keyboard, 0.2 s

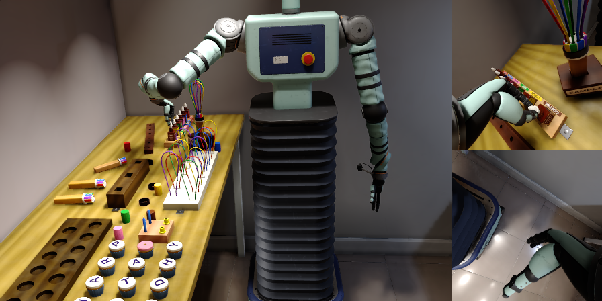R 561 1033 1858, -31 70 -64, 34 71 61, 81, tips 13 -10 103, 18 89 104, 3 90 105. L -278 663 2004, 5 99 -16, -38 -13 -92, 2, tips 13 -28 104, 13 -49 106, 6 -38 53. Base. Camera 1588, -2 37 93, 100 6 0

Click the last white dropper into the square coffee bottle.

L> a1 f2 w3 k1 l1 x2 thumb 0 2 1 index 0 -1 0
